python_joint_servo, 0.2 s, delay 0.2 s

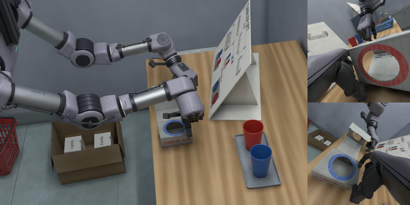R joints 45 -11 51 27 -87 -75, 620 -59 52, 1 -1 -100, 12 99 -1, 34, tips 16 13 111, 24 79 112, 5 44 74, -11 40 66, -27 37 59. L joints 35 3 60 54 -72 -57, 628 130 26, 1 -37 -93, -60 74 -30, 34, tips 15 -13 111, 24 -80 112, 5 -43 74, -11 -40 66, -27 -38 59. Torso joints 490. Base. Camera 537 -1281 1253, -2 75 -66, 99 -8 -12
right.servo_j([0.793, -0.197, 0.886, 0.476, -1.515, -1.305])
right.gripper.move(0.034)
right.move_thumb(0.016, 0.013, 0.111)
right.move_index(0.024, 0.079, 0.112)
right.move_middle(0.005, 0.044, 0.074)
right.move_ring(-0.011, 0.040, 0.066)
right.move_little(-0.027, 0.037, 0.059)
left.servo_j([0.607, 0.050, 1.041, 0.951, -1.258, -0.988])
left.gripper.move(0.034)
left.move_thumb(0.015, -0.013, 0.111)
left.move_index(0.024, -0.080, 0.112)
left.move_middle(0.005, -0.043, 0.074)
left.move_ring(-0.011, -0.040, 0.066)
left.move_little(-0.027, -0.038, 0.059)
torso.move(0.490)
base.move(0.000, 0.000, 0.000)

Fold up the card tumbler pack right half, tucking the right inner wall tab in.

right.servo_j([0.782, -0.203, 0.880, 0.452, -1.502, -1.308])
right.gripper.move(0.037)
right.move_thumb(0.015, 0.013, 0.111)
right.move_index(0.025, 0.087, 0.115)
right.move_ring(-0.011, 0.040, 0.065)
right.move_little(-0.027, 0.038, 0.059)
left.servo_j([0.602, 0.009, 1.120, 0.919, -1.308, -0.951])
left.gripper.move(0.033)
left.move_thumb(0.016, -0.014, 0.111)
left.move_index(0.024, -0.080, 0.113)
